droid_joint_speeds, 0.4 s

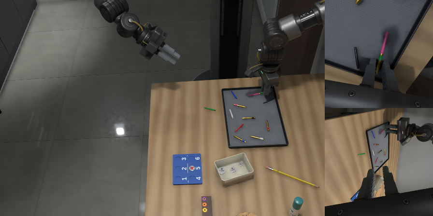R joints 88 57 -94 112 -34 18 -38, 521 -165 203, 14 81 -57, -26 59 77, 18. L joints 93 23 -116 107 -66 -5 -77, 475 178 20, 0 0 -100, -94 -35 0, 14. Torso joints 693. Camera 1509 87 1106, -62 -21 -75, -20 97 -10

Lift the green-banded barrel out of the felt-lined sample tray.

[0.00, 0.00, 0.00, 0.00, 0.00, 0.00, 0.00, 0.84, -0.02, 0.00, 0.00, -0.01, 0.01, -0.01, 0.00, 0.87, 0.000]
